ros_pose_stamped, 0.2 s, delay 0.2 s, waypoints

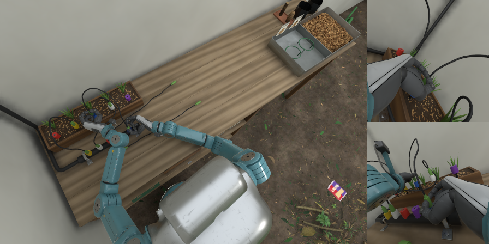R 566 73 67, 15 95 -28, 97 -9 22, 1, tips 21 36 105, 18 58 107, 6 45 62. L 714 171 146, 95 -27 -15, -27 -96 0, 0, tips 21 -42 105, 19 -57 107, 7 -45 62. Base. Camera 161 77 1047, 26 -26 -93, -56 -82 7
right_pose: {position: {x: 0.5661, y: 0.0733, z: 0.0668}, orientation: {x: -0.546, y: -0.586, z: -0.498, w: 0.333}}
right_gripper: {position: 0.0006}
right_thumb: {thumb_x: 0.0215, thumb_y: 0.0359, thumb_z: 0.1048}
right_index: {index_x: 0.0184, index_y: 0.0581, index_z: 0.1071}
right_middle: {middle_x: 0.0065, middle_y: 0.0449, middle_z: 0.0622}
left_pose: {position: {x: 0.7145, y: 0.1715, z: 0.1462}, orientation: {x: 0.752, y: -0.103, z: 0.645, w: 0.090}}
left_gripper: {position: 0.0000}
left_thumb: {thumb_x: 0.0208, thumb_y: -0.0420, thumb_z: 0.1046}
left_index: {index_x: 0.0193, index_y: -0.0572, index_z: 0.1067}
left_middle: {middle_x: 0.0067, middle_y: -0.0450, middle_z: 0.0622}
base: {forward: 0.0000, left: 0.0000, turn_left: 0.000}

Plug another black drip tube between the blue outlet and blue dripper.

right_pose: {position: {x: 0.5679, y: 0.0744, z: 0.0662}, orientation: {x: -0.552, y: -0.586, z: -0.493, w: 0.331}}
right_gripper: {position: 0.0000}
right_thumb: {thumb_x: 0.0222, thumb_y: 0.0589, thumb_z: 0.0897}
right_index: {index_x: 0.0234, index_y: 0.0355, index_z: 0.0910}
right_middle: {middle_x: 0.0065, middle_y: 0.0448, middle_z: 0.0622}
left_pose: {position: {x: 0.7132, y: 0.1727, z: 0.1243}, orientation: {x: 0.759, y: -0.100, z: 0.637, w: 0.091}}
left_thumb: {thumb_x: 0.0219, thumb_y: -0.0639, thumb_z: 0.0883}
left_index: {index_x: 0.0232, index_y: -0.0360, index_z: 0.0920}
left_middle: {middle_x: 0.0067, middle_y: -0.0450, middle_z: 0.0621}
